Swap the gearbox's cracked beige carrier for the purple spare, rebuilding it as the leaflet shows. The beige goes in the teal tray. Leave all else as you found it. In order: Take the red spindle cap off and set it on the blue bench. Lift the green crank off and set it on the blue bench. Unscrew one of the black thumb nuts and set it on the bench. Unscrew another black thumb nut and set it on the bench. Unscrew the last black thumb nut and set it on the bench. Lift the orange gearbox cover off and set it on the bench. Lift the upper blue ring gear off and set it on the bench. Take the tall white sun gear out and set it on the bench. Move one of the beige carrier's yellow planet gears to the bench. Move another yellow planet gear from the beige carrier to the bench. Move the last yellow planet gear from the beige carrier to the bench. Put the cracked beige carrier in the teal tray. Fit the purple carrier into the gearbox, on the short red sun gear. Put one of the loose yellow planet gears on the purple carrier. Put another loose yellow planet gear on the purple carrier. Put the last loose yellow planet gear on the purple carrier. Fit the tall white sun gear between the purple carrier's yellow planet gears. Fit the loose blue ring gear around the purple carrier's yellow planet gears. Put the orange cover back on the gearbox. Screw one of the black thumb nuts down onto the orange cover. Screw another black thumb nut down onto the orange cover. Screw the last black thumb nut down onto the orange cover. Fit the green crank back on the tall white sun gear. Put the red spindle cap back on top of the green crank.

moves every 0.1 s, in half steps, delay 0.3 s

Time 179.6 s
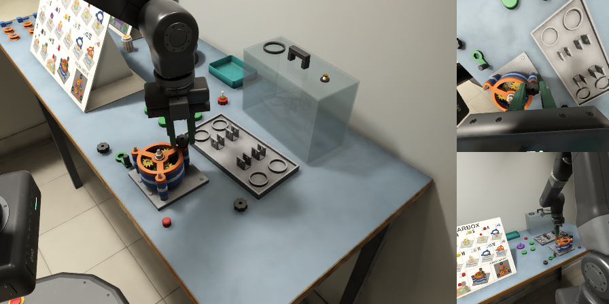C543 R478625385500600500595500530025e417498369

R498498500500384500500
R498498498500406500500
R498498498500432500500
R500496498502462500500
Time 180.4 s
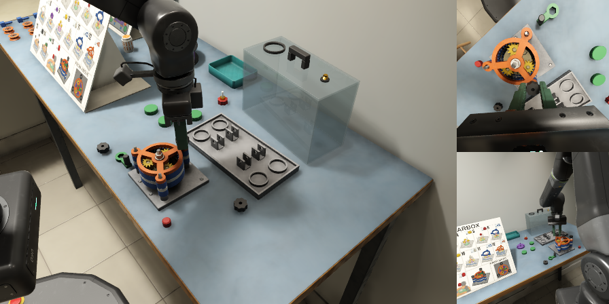C543 R478625384500600500485500599025e417498368

hold
R498490500
R498482500
R498478498
R500482498
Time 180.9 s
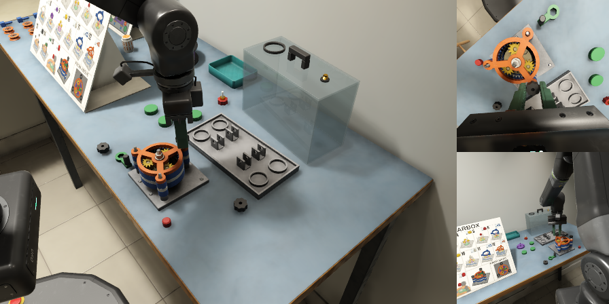C543 R478624385500600500484500599025e416498368

R500488500
hold
hold
hold
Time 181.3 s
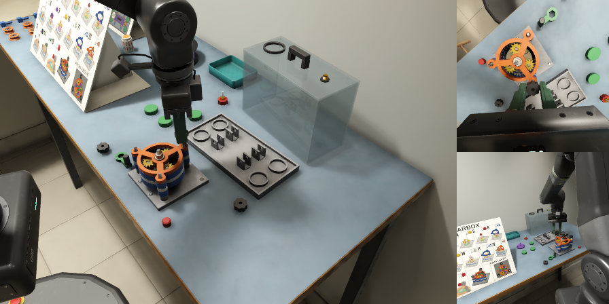C543 R477620384500600500485500599025e414497367

R500492496500512500500
R505484493500528500500
R517486480500548500500
R531492464498568500500
R547498449498588500500
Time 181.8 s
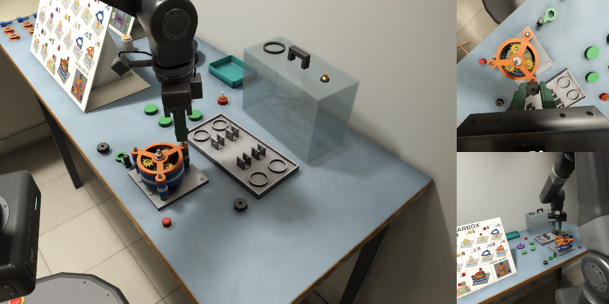C543 R478619384500600500488500599025e413497367

R558498439500604500500
R563500433500612500500
R563500433498614498500
R563500433498614500500
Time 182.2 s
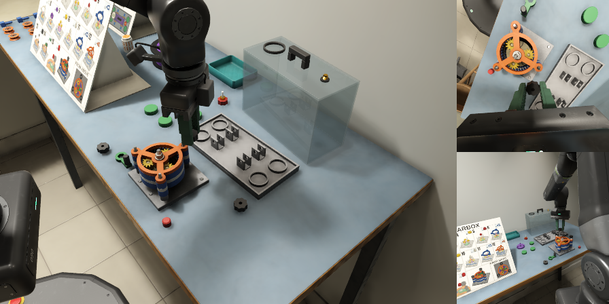C543 R484617378500600500536500593025e416497364

R563498433500614500500
R561506435500614500500
R556518440498612498500
R544542451498610500500
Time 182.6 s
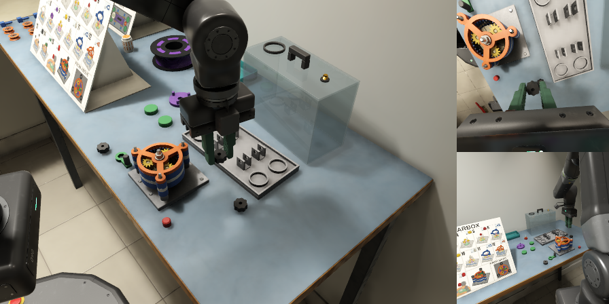C543 R498617363500600500593500536025e426501360

R533564464500606500500
R521576478500588498500
R507576491498566498500
R498564498498544500500
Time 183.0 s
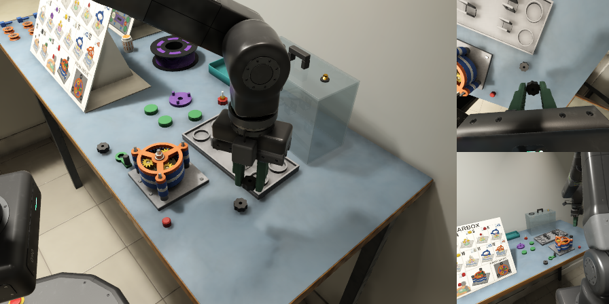C543 R510622351499600500589501455025e437507356

R498546500500528500500
R498530500500516498500
R498520502
R498508502500500500500
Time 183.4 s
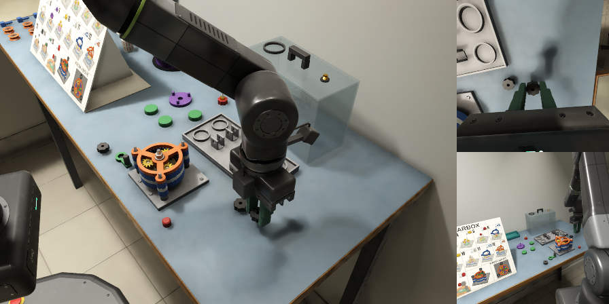C543 R513638348499600500555500416025e448515356

hold
hold
R498498500500500500510
R498498500500500500509
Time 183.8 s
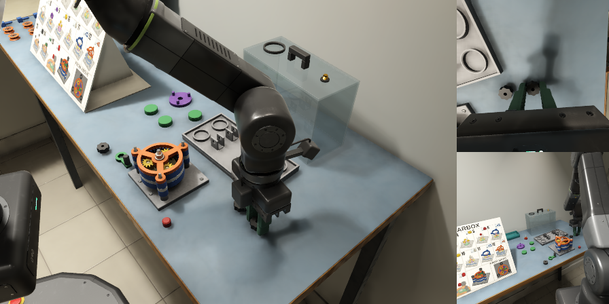C543 R513643348500600500549500413025e450517356

hold
hold
hold
hold
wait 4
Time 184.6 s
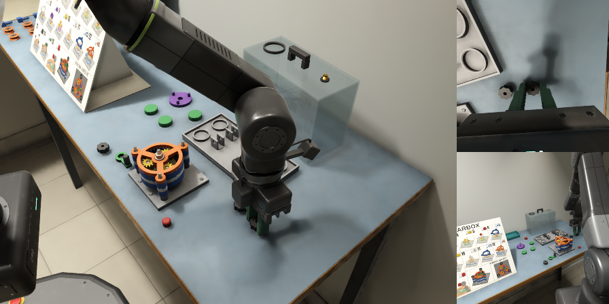C543 R513643348500600500549500413033e450517356

R498486502
R498468502
R498440502500498498500
R492418503500494500540
R474408515500492500540
R452416528500492500540
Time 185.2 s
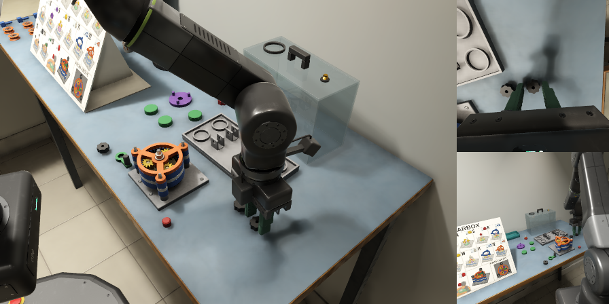C543 R513640348500600500549500413034e448515356

R426440545500492500540
R406466557500490500540
R395486563500490500540
R391496565500492502527
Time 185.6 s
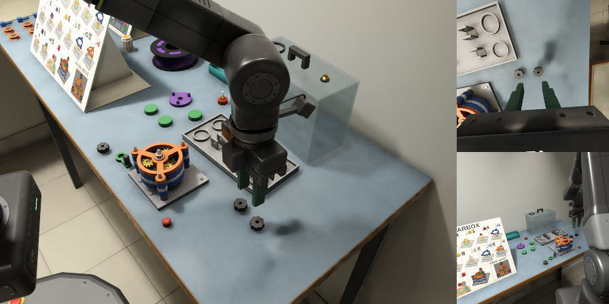C543 R508622351500600500553500415034e436506356

R395498563500494502500
R402498558502494500500
R417500548502494500500
R437502536
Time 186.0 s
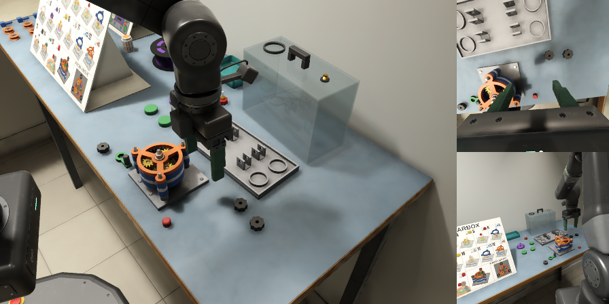C543 R487618364500600500559500419074e418497359

R463508524500496502500
R482512512
R494510503
hold
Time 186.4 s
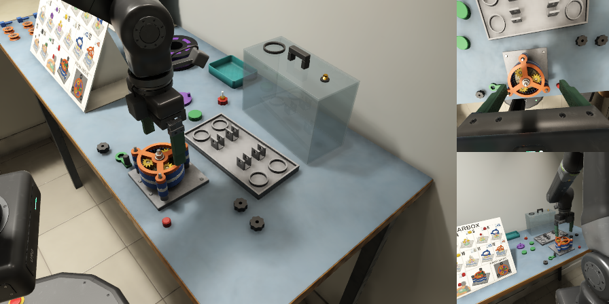C543 R469618374500600500562500421099e406493361

hold
hold
hold
hold
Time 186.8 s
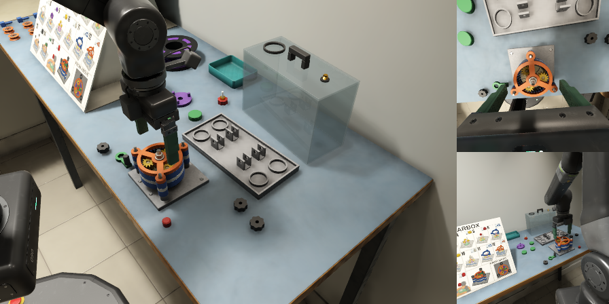C543 R467620376500600500563500422099e406493362

R500500500
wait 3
R498508498
R498520498
R498530500
R500532500
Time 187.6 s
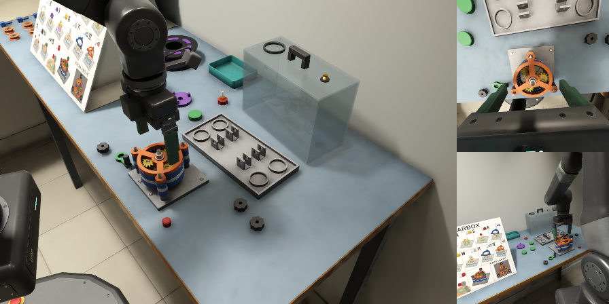C543 R467620376500600500563500422099e406493362

R500528500
R498520500
R498508500
hold
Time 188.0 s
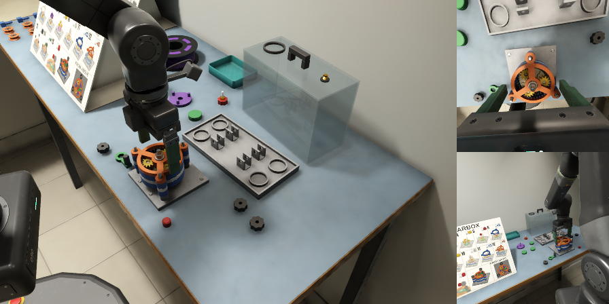C543 R467626376500600500563500422099e410495364

R498500498500500500460
R500500498500500500460
R500500500500500500460
hold
R498498500
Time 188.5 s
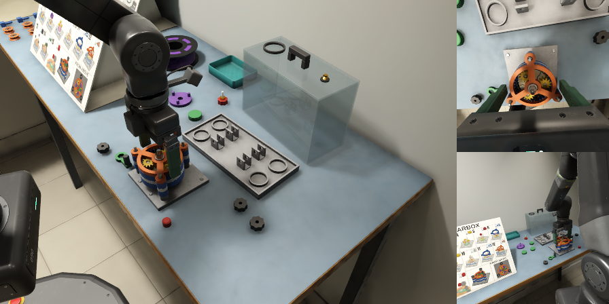C543 R467628376500600500563500422099e412496365

R498498498500500500460
R498498498500500500490
R498500500500500500490
R498500500500500498490
hold
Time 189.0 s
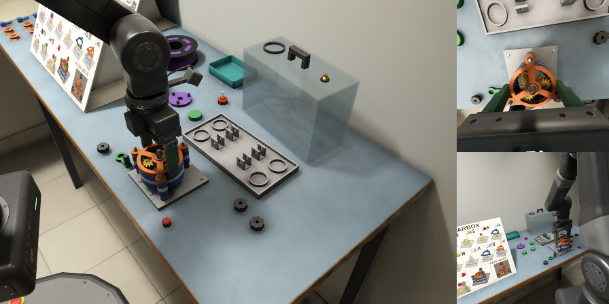C543 R467628376500600500563500422087e412496365

R498498500500500500500
hold
hold
R500490498
R500480498
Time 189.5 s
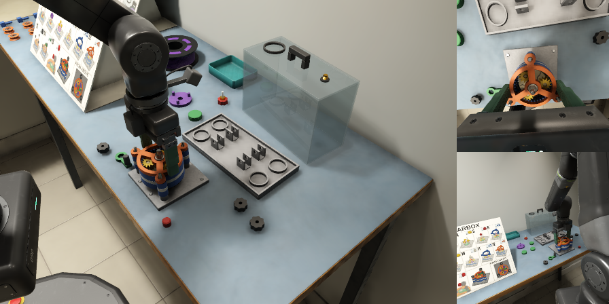C543 R467628376500600500563500422087e412496365

R498474500
R498472500
R498470500
R500474500
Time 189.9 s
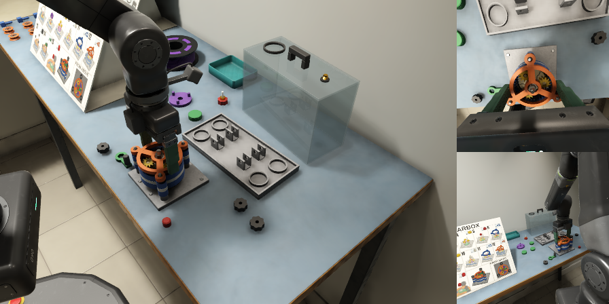C543 R467626376500600500563500422087e411495364

R500484500
hold
hold
hold
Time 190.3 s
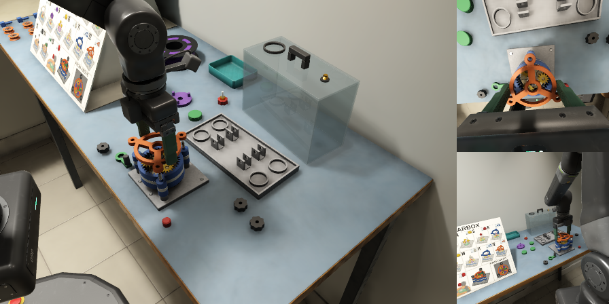C543 R467621376500600500563500422087e406494362

R496490503
R488482513
R473484535
R458494559
R443500584
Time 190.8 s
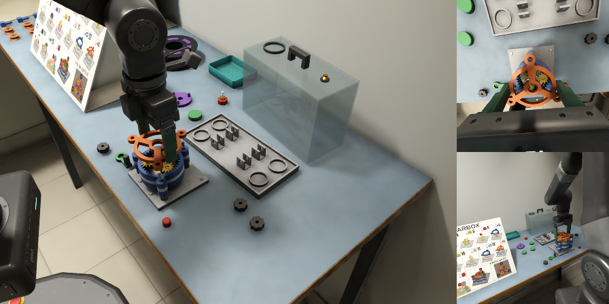C543 R467619376500600500563500422087e405493362

R433500598
R426502606
R426508606
R436530593
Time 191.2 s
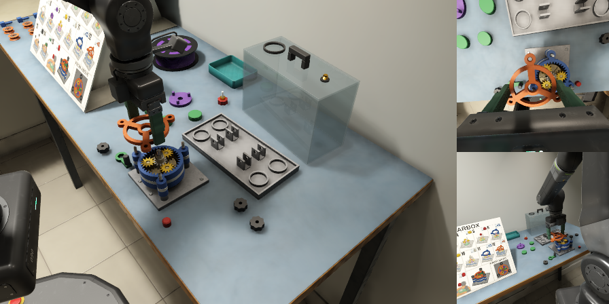C543 R459618388500600499563499422087e400492364

R448554574
R468578546
R483590524
R495578507
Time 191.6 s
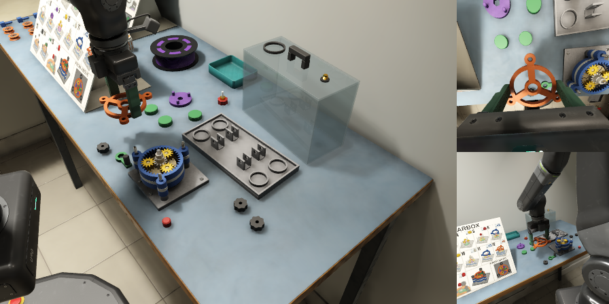C543 R444620410500600499563499422087e396493371

R498556500
R498536498
R500522498
R500510498
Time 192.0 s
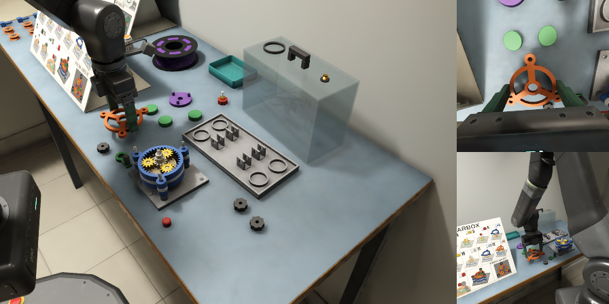C543 R440638417500600499563500422087e402500387

hold
hold
hold
hold
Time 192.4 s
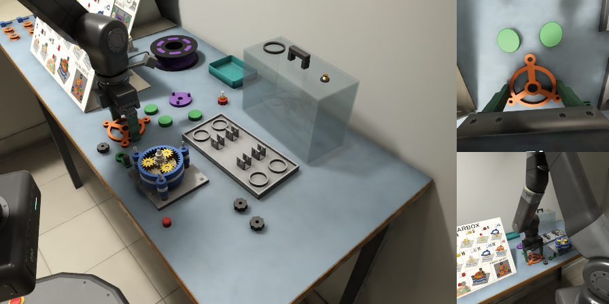C543 R440643417500600500563500422087e405502392

R500500500500500500513
hold
R500498498
hold
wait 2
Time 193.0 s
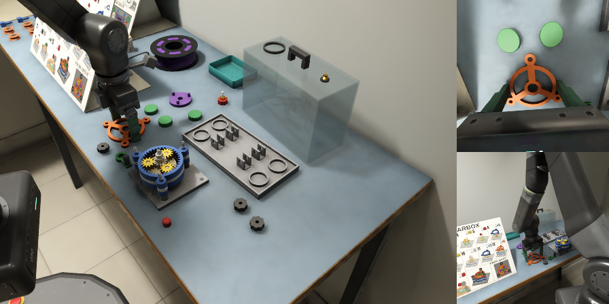C543 R439643417500600500563500422099e405503392

R498488498
R498472498
R500446498
R503424494
R511412479
